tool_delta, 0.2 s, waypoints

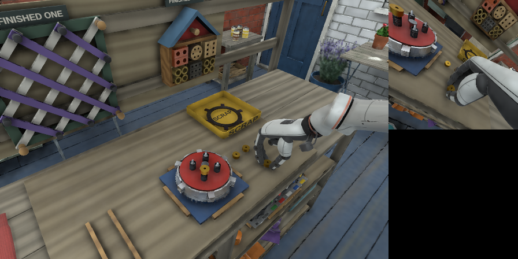R 263 575 552, 0 100 -1, -64 0 77, 15, tips 22 47 177, 34 84 178, 9 84 178, -14 58 81, -31 59 74. Base. Camera 614, 2 63 78, 100 -3 0

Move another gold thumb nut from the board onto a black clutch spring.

R500500491500500500485t501520494i498489496m499490496r500502498l500501499 B500500500
